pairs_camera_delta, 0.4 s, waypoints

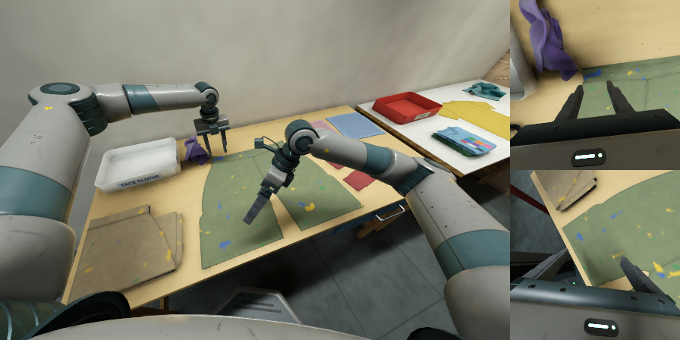R 2 113 547, -42 75 51, 31 -41 86, 128. L -171 -86 779, 0 67 75, 93 -27 25, 58. Base. Head 5 48. Camera 1401, 0 -67 -75

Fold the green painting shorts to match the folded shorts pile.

R: position x=-114 y=+48 z=-37 rotation rx=-4.6 ry=+29.7 rz=+5.1 | L: position x=+0 y=+0 z=+0 rotation rx=+0.0 ry=+0.0 rz=+0.0 | base forward=+0 left=+0 turn_left=+0.0
